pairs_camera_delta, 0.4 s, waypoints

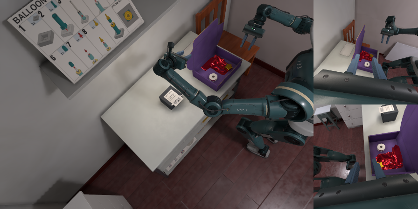R 541 -350 1190, -27 82 51, -77 -50 40, 38. L 152 -261 1026, 63 -44 64, 76 50 -41, 37. Base. Camera 1247, -20 -42 -88

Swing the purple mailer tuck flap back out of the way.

R: rotation rx=+0.0 ry=+0.0 rz=-0.1 | L: position x=+0 y=+0 z=+0 rotation rx=+0.0 ry=-0.1 rz=-0.1 | base forward=+2 left=+24 turn_left=-5.7
